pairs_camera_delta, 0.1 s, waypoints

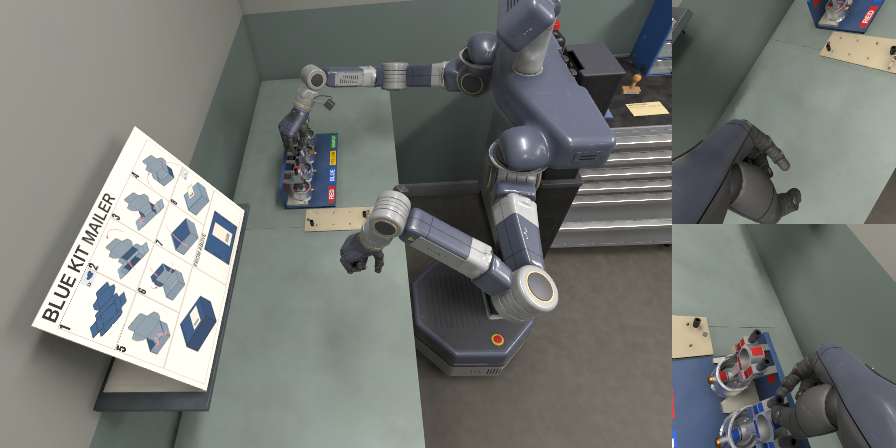R -127 -250 1418, 7 64 77, -73 56 -40, 0, tips 13 37 125, 17 59 125, 7 45 74, -9 41 65, -21 40 59. L 79 100 994, 32 69 65, 84 11 -53, 12, tips 15 -27 124, 15 -65 125, 7 -43 74, -10 -40 66, -22 -39 60. Base. Camera 1074, -9 -63 -77

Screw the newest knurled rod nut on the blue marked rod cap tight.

R: position x=+0 y=-1 z=-1 rotation rx=-0.2 ry=-0.3 rz=-0.1 grip=+1 thumb thumb_x=+3 thumb_y=-2 thumb_z=+0 index index_x=-1 index_y=+3 index_z=+0 middle middle_x=+0 middle_y=-1 middle_z=-1 ring ring_x=+0 ring_y=+0 ring_z=+0 little little_x=+0 little_y=+0 little_z=-1 | L: position x=+0 y=+1 z=+0 rotation rx=-0.2 ry=+0.2 rz=+0.4 grip=+1 thumb thumb_x=+0 thumb_y=+0 thumb_z=+0 index index_x=-1 index_y=+0 index_z=+0 middle middle_x=+0 middle_y=+0 middle_z=+0 ring ring_x=+0 ring_y=+0 ring_z=+0 little little_x=+0 little_y=+0 little_z=+0 | base forward=+0 left=+0 turn_left=+0.0
